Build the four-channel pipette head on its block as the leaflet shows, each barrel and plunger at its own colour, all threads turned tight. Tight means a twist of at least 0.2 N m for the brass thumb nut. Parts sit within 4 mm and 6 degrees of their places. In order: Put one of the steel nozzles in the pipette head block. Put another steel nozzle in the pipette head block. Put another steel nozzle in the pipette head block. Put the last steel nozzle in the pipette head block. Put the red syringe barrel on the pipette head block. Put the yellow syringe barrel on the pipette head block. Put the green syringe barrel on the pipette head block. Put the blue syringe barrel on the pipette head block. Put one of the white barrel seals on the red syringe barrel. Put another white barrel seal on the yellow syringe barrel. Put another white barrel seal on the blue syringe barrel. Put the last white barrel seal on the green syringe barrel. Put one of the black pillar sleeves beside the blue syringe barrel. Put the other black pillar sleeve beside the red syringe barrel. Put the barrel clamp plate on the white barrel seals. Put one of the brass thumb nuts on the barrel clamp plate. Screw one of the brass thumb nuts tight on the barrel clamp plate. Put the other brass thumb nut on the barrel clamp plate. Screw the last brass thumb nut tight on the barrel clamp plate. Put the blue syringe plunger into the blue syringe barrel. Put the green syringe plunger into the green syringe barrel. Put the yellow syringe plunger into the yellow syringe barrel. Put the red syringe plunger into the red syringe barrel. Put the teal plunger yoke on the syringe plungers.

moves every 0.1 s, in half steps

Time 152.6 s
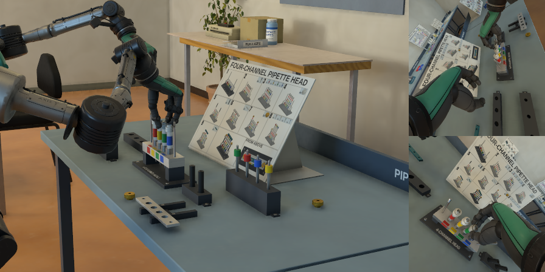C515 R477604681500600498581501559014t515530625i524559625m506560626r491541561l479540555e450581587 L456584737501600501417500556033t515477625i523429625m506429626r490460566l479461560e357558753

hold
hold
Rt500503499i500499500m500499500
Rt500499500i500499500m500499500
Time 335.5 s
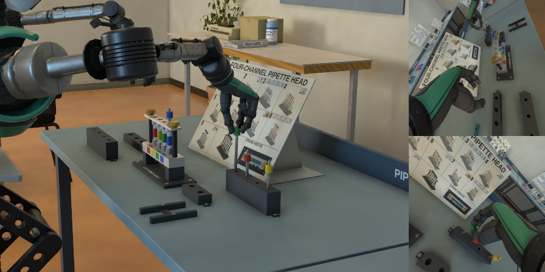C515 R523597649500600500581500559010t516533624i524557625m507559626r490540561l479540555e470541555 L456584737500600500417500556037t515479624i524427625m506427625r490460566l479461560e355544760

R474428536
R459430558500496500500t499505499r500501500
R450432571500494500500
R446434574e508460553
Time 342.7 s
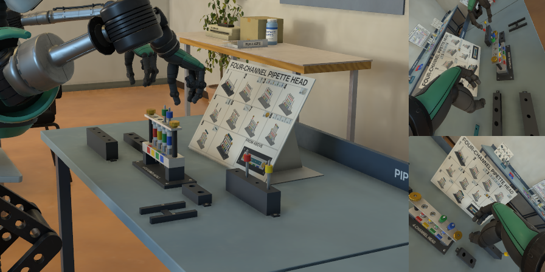C515 R493585664501600500580499561030t515524625i524569626m506570626r490540566l478539560e470528565 L456584737500600500417500556037t515479624i524427625m506427625r490460566l479461560e355545760

R576522417500510500500e484538428
R574524416500510500500e481536435
R576522417500510500500
R576520417500508500500
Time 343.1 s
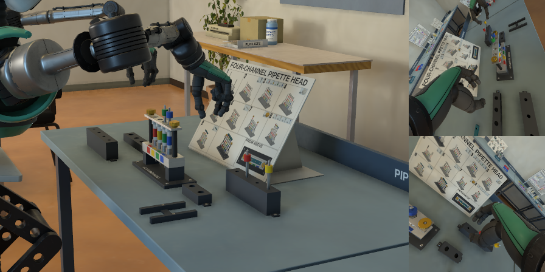C515 R509590647501600500584499555030t515524625i524569626m506570626r490540566l478539560e466536552 L456584737500600500417500556037t515479624i524427625m506427625r490460566l479461560e355544760

R576522417500508500500
R575522419500510500500
R575522419500510500500
R575522419500510500500e485518477
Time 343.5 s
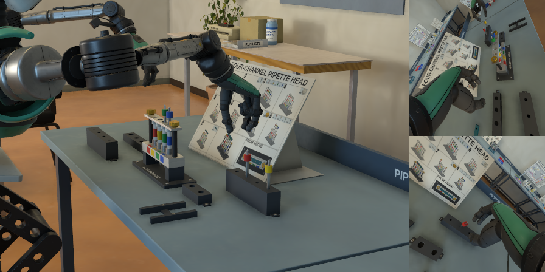C515 R525595629500600500587500549030t515524625i524569626m506570626r490540566l478539560e462543543 L456584737500600500417500556037t515479624i524427625m506427625r490460566l479461560e355544760

R575520419500510500500e485514480
R567526426500508500500e491514487
R554540440500506500500e495514491
R536550462
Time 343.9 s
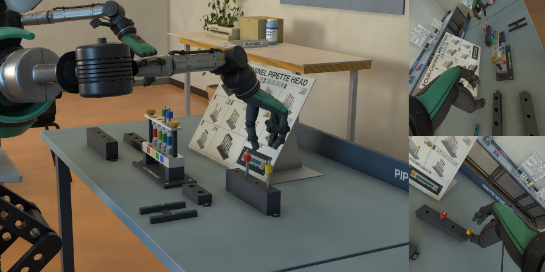C515 R539601615500600500589500545030t515524625i524569626m506570626r490540566l478539560e461546540 L456583737500600500417500556037t515479624i524427625m506427625r490460566l479461560e355544760

R517556484499502497500
R504552495
R500540500
R500524500
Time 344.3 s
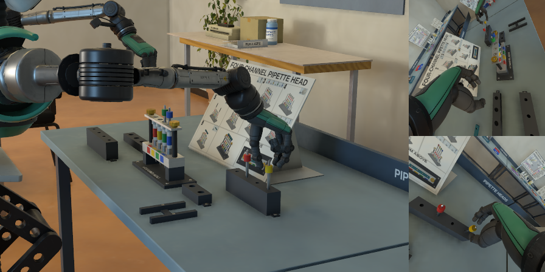C515 R540611614501600499590500544030t515524625i524569626m506570626r490540566l478539560e461549541 L456584737500600500417500556037t515479624i524427625m506427625r490460566l479461560e355544760

hold
R499500502
hold
hold
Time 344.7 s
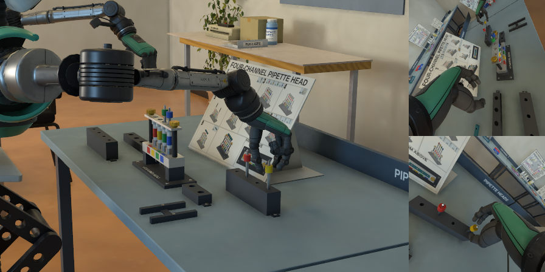C515 R540612614501600499590500544030t515524625i524569626m506570626r490540566l478539560e461549541 L456584737500600500417500556037t515479624i524427625m506427625r490460566l479461560e355544760

hold
Rt500506500i500494500m500494500
hold
Rt500506500i499493500m500494500
Rt500505500i499493500m500494500
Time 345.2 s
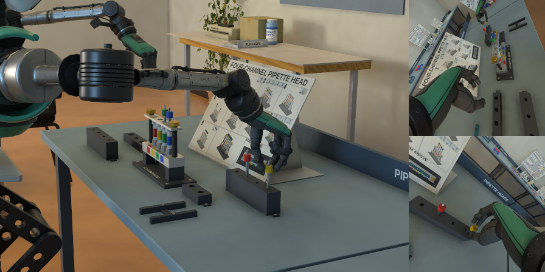C515 R540612614501600499590500544017t515531625i524562626m506563626r490540566l478539560e461549541 L456584737500600500417500556037t515479624i524427625m506427625r490460566l479461560e355544760

Rt500505500i500493500m500494500
Rt500505499i500493499m500494499
Rt500501499i500493499m500499499
Rt500505499i499497499m500498499l501500499
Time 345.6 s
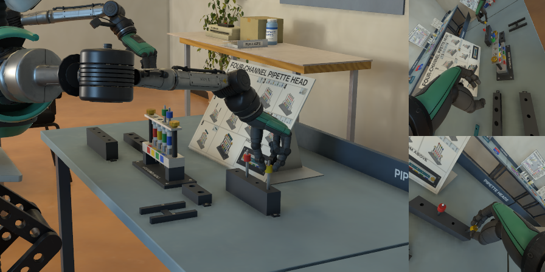C515 R540612614501600499590500544010t515532625i524556626m506559626r490540566l478539560e461549541 L456584737500600500417500556037t515479624i524427625m506427625r490460566l479461560e355544760

Rt501507498m500498499r500500498l501500498
Ri499500499m500497499r500500497l501500497
Ri500498499
Rr500501498l500500498
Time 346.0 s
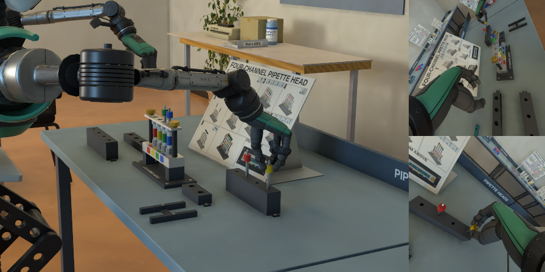C515 R540612614501600499590500544009t515534624i524557626m506559626r490540563l479539557e461549541 L456584737500600500417500556037t515479624i524427625m506427625r490460566l479461560e355544760

hold
hold
R498478499r499500499l500501499
R498456499
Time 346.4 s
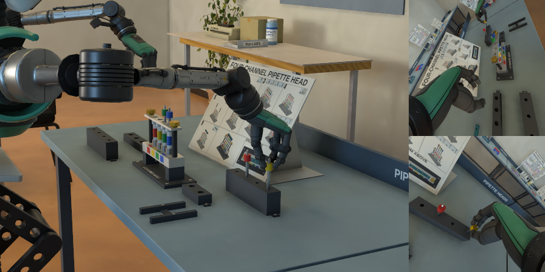C515 R540609614501600500590499544009t515534624i524557626m506559626r490541561l479540556e461549540 L456584737500600500417500556037t515479624i524427625m506427625r490460566l479461560e355544760

R498438499
R497432501
R494426508e498480504
R487428518e501474507
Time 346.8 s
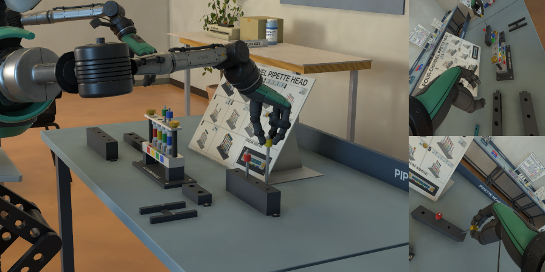C515 R539595615501600500590499544009t515534624i524557626m506559626r490541561l478540555e460546540 L456584737500600500417500556037t515479624i524427625m506427625r490460566l479461560e355544760

R472438544499496502500
R455448569499492502500
R446456583500492500500
R445458586500492500500
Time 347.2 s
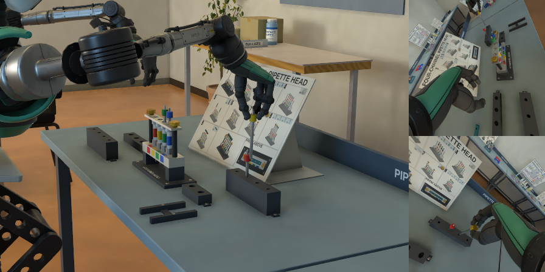C515 R530584629501600499588500548009t515534624i524557626m506559626r490541561l478540555e462541544 L456584737500600500417500556037t515479624i524427625m506427625r490460566l479461560e355544760

R444458588500492500500e518462540
R443458590500492500500e517456546
R443458590502492501500
R444458588502492501500
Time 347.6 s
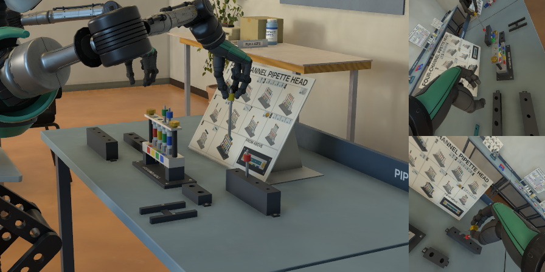C515 R518576648501600500585499553009t515534624i524557626m506559626r490541561l478540555e466533553 L456584737500600500417500556037t515479624i524427625m506427625r490460566l479461560e355544760

R444458588500492500500
R444458588500490500500e511458563
R444458588500490500500e508458566
R442458587500492500500e505462567
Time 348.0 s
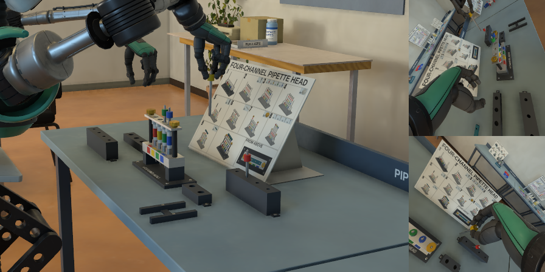C515 R506567667501600500581500559009t515534624i524557626m506559626r490541561l478540555e469525566 L456584737500600500417500556037t515479624i524427625m506427625r490460566l479461560e355544760

R437462583502492501500e501464567
R432466580502492501500
R420474568500492500500
R408488556500494500500
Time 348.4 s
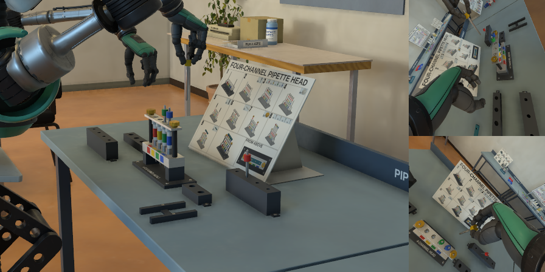C515 R491561682501600500578500563009t515534624i524557626m506559626r490541561l478540555e468518579 L456584737500600500417500556037t515479624i524427625m506427625r490460566l479461560e355544760

R406506543500494500500e490476535
R415524532500494500500e490482529
R439542519e497494521
R466556510e506508514
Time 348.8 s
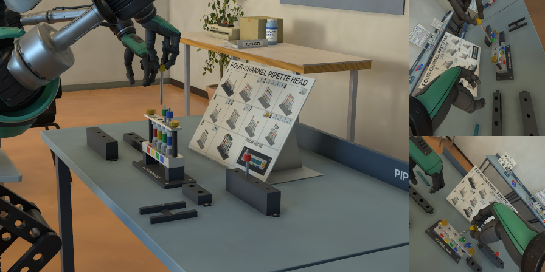C515 R475567688501600500576499565009t515534624i524557626m506559626r490541561l478540555e467514586 L456584737500600500417500556037t515479624i524427625m506427625r490460566l479461560e355544760

R488550505e507510508
R497538501
hold
R500504500
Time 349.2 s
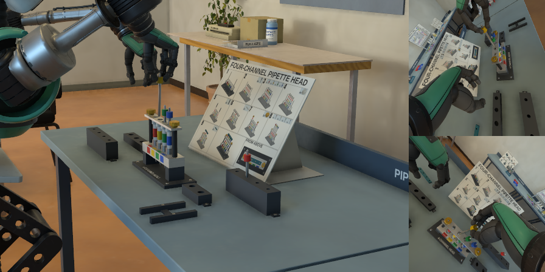C515 R474574689501600500576499565009t515534624i524557626m506559626r490541561l478540555e468516587 L456584737500600500417500556037t515479624i524427625m506427625r490460566l479461560e355545760

hold
hold
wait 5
R498502499501500498500
R496506498500500496500
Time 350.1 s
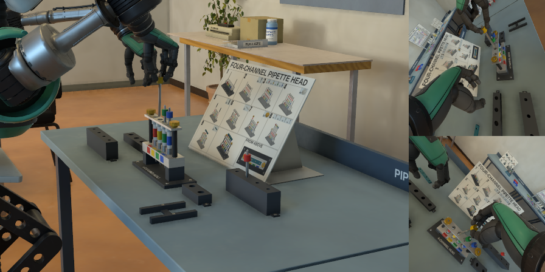C515 R474574689501600500576499565009t515534624i524557626m506559626r490541561l478540555e468516587 L456584737500600500417500556037t515479624i524427625m506427625r490460566l479461560e355545760

R496508498498500495500
R496510498500500496500
R498512499
R498512499
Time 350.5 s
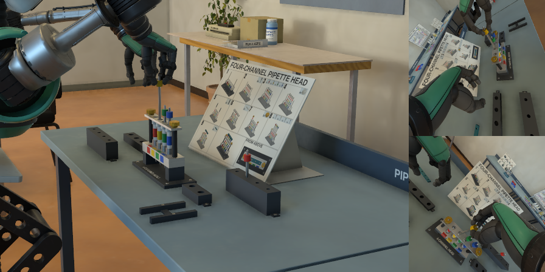C515 R474576689504600500575497565009t515534624i524557626m506559626r490541561l478540555e468516588 L456584737500600500417500556037t515479624i524427625m506427625r490460566l479461560e355545760

R500508500
R500502500
hold
hold
hold
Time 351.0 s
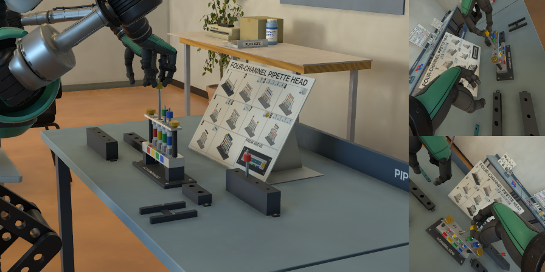C515 R474577689504600500575497566009t515534624i524557626m506559626r490541561l478540555e468517588 L456584737500600500417500556037t515479624i524427625m506427625r490460566l479461560e355545760

R501518498
R501538498
R500552500498500499500
R500556500e506510514
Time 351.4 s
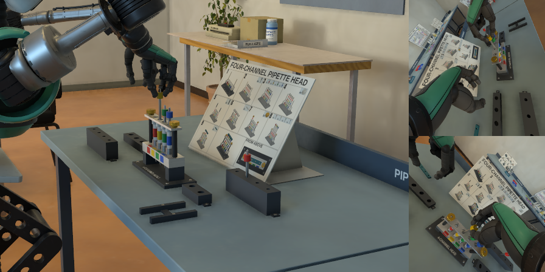C515 R474585689504600500575497566009t515534624i524557626m506559626r490541561l478540555e469519589 L456584737500600500417500556037t515479624i524427625m506427625r490460566l479461560e355545760

R500550500
R500538500
R498528499
R498518499
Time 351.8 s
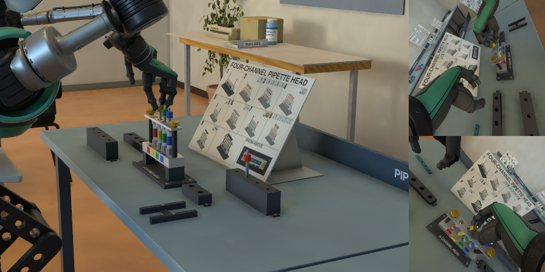C515 R474593689504600500575497566009t515534624i524557626m506559626r490541561l478540555e471521591 L456584737500600500417500556037t515479624i524427625m506427625r490460566l479461560e355544760

R500508500
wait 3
Rt501502499i499498499m500498499
Rt500501500i500499500m500499500
Rt500499500i500501500m500501500
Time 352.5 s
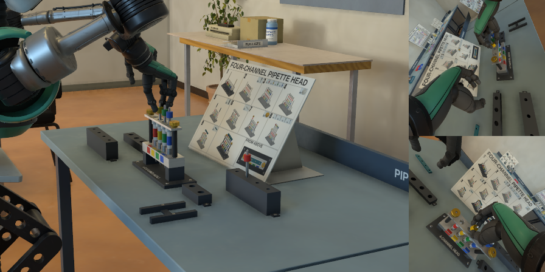C515 R474594689504600500575497566010t515533624i524557625m506559626r490541561l478540555e471521591 L456584737500600500417500556037t515479624i524427625m506427625r490460566l479461560e355544760

Rt500499500i500502500m500502500
Rt500498500i500503500m500503500
Rt500497500i500504500m500503500
Rt500492500i500510500m500508500r500500502l500500502
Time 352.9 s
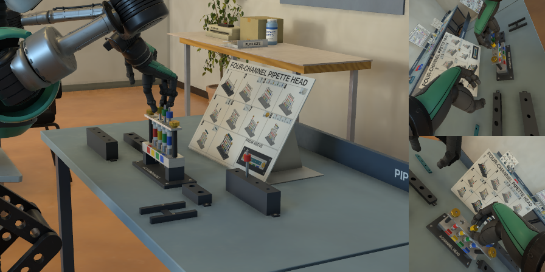C515 R474594689504600500575497566015t515531624i524560626m506562626r490541561l478540555e471521591 L456584737500600500417500556037t515479624i524427625m506427625r490460566l479461560e355544760

Rt500494500i500509500l500499502
Rr500500502l501499503
Rr500500502
Rr500500502
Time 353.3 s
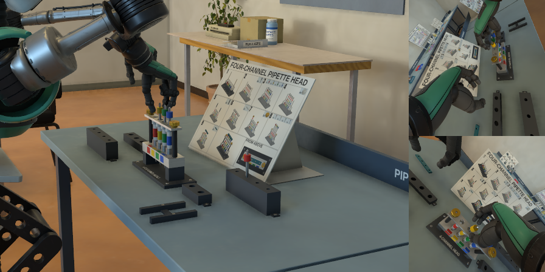C515 R474594689504600500575497566029t515525624i524569626m506569626r490541565l479539559e471521591 L456584737500600500417500556037t515479624i524427625m506427625r490460566l479461560e355544760

Rr500500502l500500501
R498488499i499500500l500500501
R498468499
R503448495
R510436489500502500500e487478476
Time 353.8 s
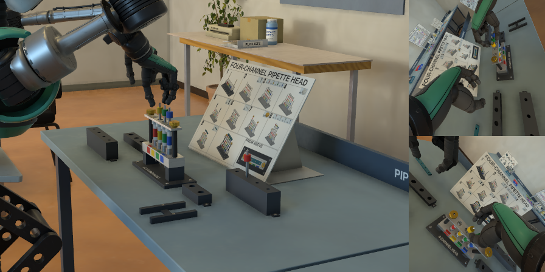C515 R474590689505600500575497566029t515524624i523569626m506569626r490541566l479539559e470520590 L456584737500600500417500556037t515479624i524427625m506427625r490460566l479461560e355544760

R527452473502504501500e492488463
R553484450501506503500e499506442
R572512430501510503500
R579524425501510503500 L501500498
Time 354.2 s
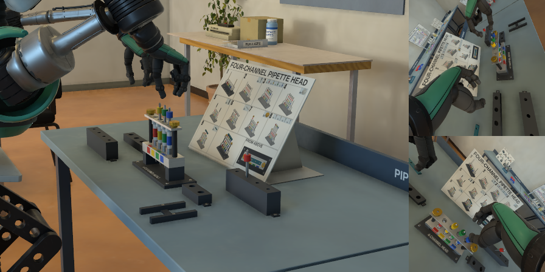C515 R481583681503600500578497563029t515524624i523569626m506569626r490541566l479539559e470521579 L456584737500600500417500556037t515479624i524427625m506427625r490460566l479461560e355544760

R577526424499510502500
R577528424500512500500e497532434
R577526424500512500500e492528438
R577526424500510500500e490530442
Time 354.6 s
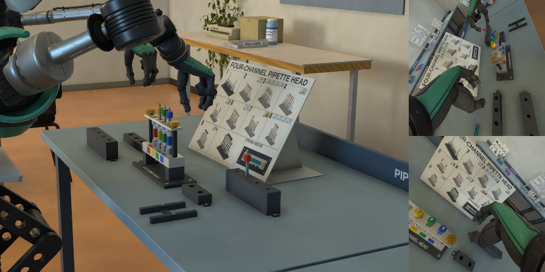C515 R500589663502600500583498556029t515524624i523569626m506569626r490541566l479539559e469528564 L456584737500600500417500556037t515479624i524427625m506427625r490460566l479461560e355544760

R579526425501510503500e490532448
R579528425501510503500
R578526427500512500500
R575524428500512500500
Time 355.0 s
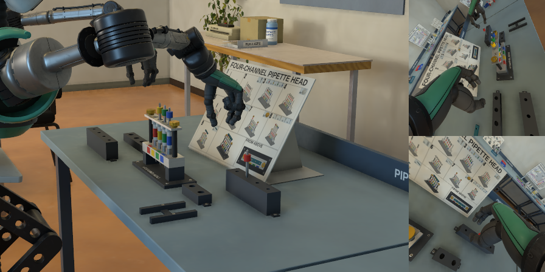C515 R517595648501600501587499549029t515524624i523569626m506569626r490541566l479539560e467535554 L456584737500600500417500556037t515479624i524427625m506427625r490460566l479461560e355545760

R565532434500510500500
R551542449500506500500
R533552469500504500500
R515556487
